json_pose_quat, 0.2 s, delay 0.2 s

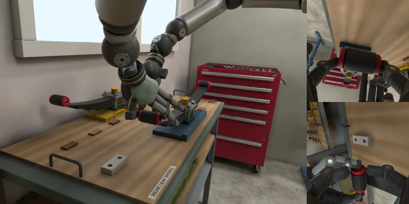R 585 46 166, 0 71 -70, -1 -70 -71, 24, tips 0 -22 129, 23 95 135, 0 20 131, -23 102 129. L 524 79 146, -2 -64 -77, 99 9 -10, 61, tips 0 42 144, 23 -78 145, 0 -37 146, -23 -89 140. Base. Camera 272 622 343, 40 -88 -26, -91 -42 5
{"right": {"position": [0.585, 0.046, 0.166], "rotation": [0.384, -0.923, 0.004, 0.001], "gripper": 0.024, "thumb": [0.000, -0.022, 0.129], "index": [0.023, 0.095, 0.135], "middle": [0.000, 0.020, 0.131], "ring": [-0.023, 0.102, 0.129]}, "left": {"position": [0.524, 0.079, 0.146], "rotation": [0.217, 0.621, 0.707, -0.260], "gripper": 0.061, "thumb": [0.000, 0.042, 0.144], "index": [0.023, -0.078, 0.145], "middle": [0.000, -0.037, 0.146], "ring": [-0.023, -0.089, 0.140]}, "base": [0.000, 0.000, 0.000]}

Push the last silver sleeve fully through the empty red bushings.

{"right": {"position": [0.585, 0.046, 0.165], "thumb": [0.000, -0.021, 0.129], "index": [0.023, 0.099, 0.132]}, "left": {"gripper": 0.077, "thumb": [0.000, 0.048, 0.145], "index": [0.023, -0.096, 0.134], "middle": [0.000, -0.046, 0.147], "ring": [-0.023, -0.100, 0.132]}}
